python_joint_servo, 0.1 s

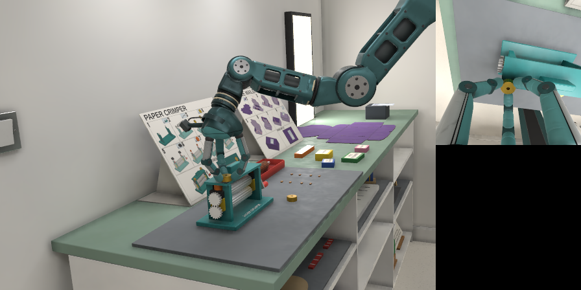R joints 2 34 74 28 -79 137, 607 36 998, -1 0 -100, -72 -69 1, 22, tips 0 -20 151, 16 9 151, -17 10 151. Torso joints 812. Base. Camera 561 1089 1277, 6 -98 -19, -100 -4 -7
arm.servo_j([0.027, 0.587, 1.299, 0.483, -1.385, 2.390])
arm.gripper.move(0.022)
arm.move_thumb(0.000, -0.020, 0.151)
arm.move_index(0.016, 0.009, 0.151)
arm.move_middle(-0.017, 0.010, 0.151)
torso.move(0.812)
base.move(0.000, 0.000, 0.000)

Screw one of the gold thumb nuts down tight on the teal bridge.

arm.servo_j([-0.037, 0.529, 1.406, 0.173, -1.259, 2.885])
arm.gripper.move(0.008)
arm.move_thumb(0.000, -0.015, 0.149)
arm.move_index(0.009, 0.005, 0.147)
arm.move_middle(-0.008, 0.005, 0.147)
